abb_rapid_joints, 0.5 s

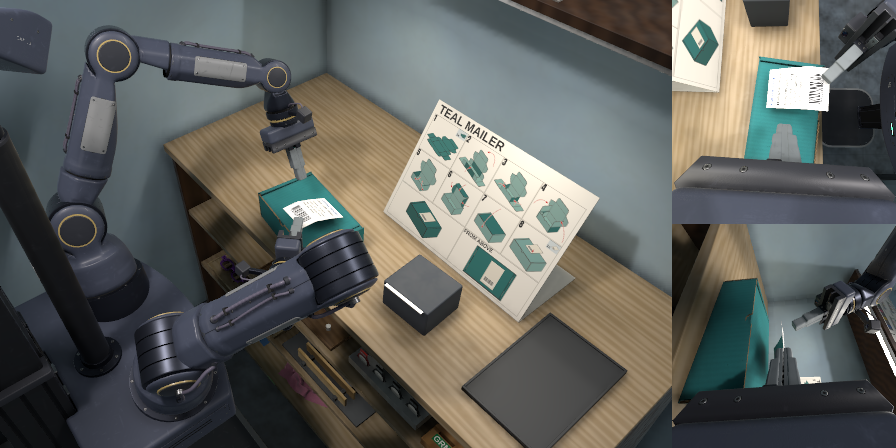R joints 21 44 18 141 134 69 -116, 429 -39 122, 72 69 0, 0 0 100, 0. L joints -13 34 1 82 4 65 99, 508 57 157, -2 -40 -91, -100 7 -1, 0. Torso joints 452. Base. Camera -85 -811 1043, 44 55 -71, 78 -63 -1
T_ROB_R: MoveAbsJ [20.9,44.1,18.3,140.8,134.1,69.3,-116.2], vmax, fine, tool0;
T_ROB_R: g_MoveTo 0.1;
T_ROB_L: MoveAbsJ [-12.8,33.6,1.4,81.8,3.6,65.1,98.7], vmax, fine, tool0;
T_ROB_L: g_MoveTo 0.0;
Set_torso [451.9];
Set_base [0.0,0.0,0.0];

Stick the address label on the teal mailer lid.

T_ROB_R: MoveAbsJ [20.9,44.0,18.2,141.0,134.0,69.4,-116.2], vmax, fine, tool0;
T_ROB_R: g_MoveTo 0.0;
T_ROB_L: MoveAbsJ [-12.7,33.6,1.4,81.9,3.6,65.1,98.7], vmax, fine, tool0;
Set_base [2.0,0.0,0.0];
